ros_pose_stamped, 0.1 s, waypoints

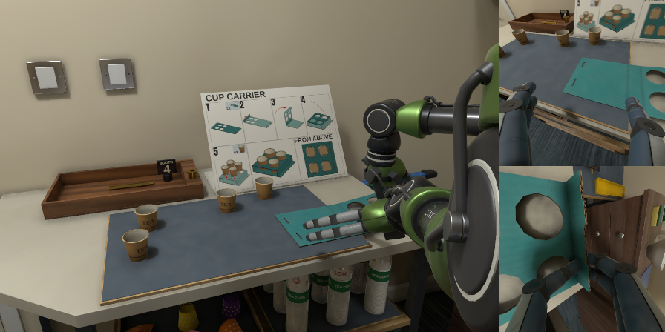R 465 -150 861, -7 -64 -77, -8 -76 64, 0, tips 0 -9 143, 12 8 145, -12 8 145. L 415 88 891, 82 23 -53, 18 -97 -15, 126, tips 0 75 146, 12 -74 147, -12 -74 147. Base. Camera -83 502 1257, 85 -38 -36, -41 -91 -2
right_pose: {position: {x: 0.4645, y: -0.1497, z: 0.8614}, orientation: {x: 0.939, y: -0.050, z: -0.018, w: 0.340}}
right_gripper: {position: 0.0000}
right_thumb: {thumb_x: 0.0000, thumb_y: -0.0091, thumb_z: 0.1430}
right_index: {index_x: 0.0115, index_y: 0.0076, index_z: 0.1455}
right_middle: {middle_x: -0.0115, middle_y: 0.0076, middle_z: 0.1454}
left_pose: {position: {x: 0.4154, y: 0.0882, z: 0.8909}, orientation: {x: -0.873, y: -0.045, z: -0.474, w: 0.109}}
left_gripper: {position: 0.1261}
left_thumb: {thumb_x: 0.0000, thumb_y: 0.0749, thumb_z: 0.1458}
left_index: {index_x: 0.0115, index_y: -0.0744, index_z: 0.1468}
left_middle: {middle_x: -0.0115, middle_y: -0.0742, middle_z: 0.1468}
base: {forward: 0.0000, left: 0.0000, turn_left: 0.000}

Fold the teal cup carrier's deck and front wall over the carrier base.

right_pose: {position: {x: 0.4651, y: -0.1496, z: 0.8626}, orientation: {x: 0.938, y: -0.050, z: -0.017, w: 0.342}}
right_thumb: {thumb_x: 0.0000, thumb_y: 0.0088, thumb_z: 0.1342}
right_index: {index_x: 0.0115, index_y: -0.0086, index_z: 0.1376}
right_middle: {middle_x: -0.0115, middle_y: -0.0087, middle_z: 0.1376}
left_pose: {position: {x: 0.4302, y: 0.0899, z: 0.8580}, orientation: {x: -0.875, y: -0.043, z: -0.470, w: 0.108}}
left_gripper: {position: 0.1255}
left_thumb: {thumb_x: 0.0000, thumb_y: 0.0748, thumb_z: 0.1458}
left_index: {index_x: 0.0115, index_y: -0.0745, index_z: 0.1467}
left_middle: {middle_x: -0.0115, middle_y: -0.0736, middle_z: 0.1469}
base: {forward: -0.0002, left: 0.0003, turn_left: 0.000}
